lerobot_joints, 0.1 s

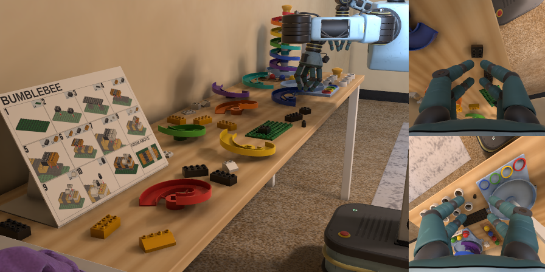R joints 133 104 -113 131 -84 110 150, 310 -391 194, 0 1 -100, 50 87 0, 40, tips 19 -29 131, 19 28 131, -19 28 131, -19 -28 131. L joints 91 39 -95 134 -97 95 -114, 326 117 103, 9 15 -98, -87 49 0, 9, tips 19 13 131, 19 -12 131, -19 -12 131, -19 12 131. Torso joints 573. Base. Camera -136 1959 492, 41 -86 -30, -90 -43 0
{"right_j1.pos": 133.2, "right_j2.pos": 103.8, "right_j3.pos": -113.2, "right_j4.pos": 130.8, "right_j5.pos": -84.4, "right_j6.pos": 110.5, "right_j7.pos": 150.1, "right_grip.pos": 36, "right_thumb_x.pos": 18.6, "right_thumb_y.pos": -28.7, "right_thumb_z.pos": 130.9, "right_index_x.pos": 18.6, "right_index_y.pos": 28.0, "right_index_z.pos": 131.1, "right_middle_x.pos": -18.6, "right_middle_y.pos": 28.0, "right_middle_z.pos": 131.1, "right_ring_x.pos": -18.6, "right_ring_y.pos": -27.9, "right_ring_z.pos": 131.1, "left_j1.pos": 90.9, "left_j2.pos": 39.4, "left_j3.pos": -95.3, "left_j4.pos": 133.9, "left_j5.pos": -97.3, "left_j6.pos": 95.4, "left_j7.pos": -114.5, "left_grip.pos": 8, "left_thumb_x.pos": 18.5, "left_thumb_y.pos": 12.9, "left_thumb_z.pos": 131.4, "left_index_x.pos": 18.6, "left_index_y.pos": -12.4, "left_index_z.pos": 130.8, "left_middle_x.pos": -18.6, "left_middle_y.pos": -12.4, "left_middle_z.pos": 130.9, "left_ring_x.pos": -18.6, "left_ring_y.pos": 12.2, "left_ring_z.pos": 131.2, "t1.pos": 573.2, "forward.pos": 0.0, "left.pos": 0.0, "turn_left.pos": 0.0}

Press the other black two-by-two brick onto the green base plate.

{"right_j1.pos": 133.2, "right_j2.pos": 103.8, "right_j3.pos": -113.2, "right_j4.pos": 130.8, "right_j5.pos": -84.4, "right_j6.pos": 110.5, "right_j7.pos": 150.1, "right_grip.pos": 37, "right_thumb_x.pos": 18.6, "right_thumb_y.pos": -28.9, "right_thumb_z.pos": 130.9, "right_index_x.pos": 18.6, "right_index_y.pos": 28.3, "right_index_z.pos": 131.1, "right_middle_x.pos": -18.6, "right_middle_y.pos": 28.3, "right_middle_z.pos": 131.1, "right_ring_x.pos": -18.6, "right_ring_y.pos": -28.3, "right_ring_z.pos": 131.1, "left_j1.pos": 90.7, "left_j2.pos": 41.7, "left_j3.pos": -95.9, "left_j4.pos": 133.5, "left_j5.pos": -98.0, "left_j6.pos": 95.3, "left_j7.pos": -116.8, "left_grip.pos": 8, "left_thumb_x.pos": 18.5, "left_thumb_y.pos": 13.3, "left_thumb_z.pos": 131.4, "left_index_x.pos": 18.6, "left_index_y.pos": -12.3, "left_index_z.pos": 130.9, "left_middle_x.pos": -18.6, "left_middle_y.pos": -13.3, "left_middle_z.pos": 131.1, "left_ring_x.pos": -18.6, "left_ring_y.pos": 12.1, "left_ring_z.pos": 131.3, "t1.pos": 573.1, "forward.pos": 0.0, "left.pos": 0.0, "turn_left.pos": 0.0}
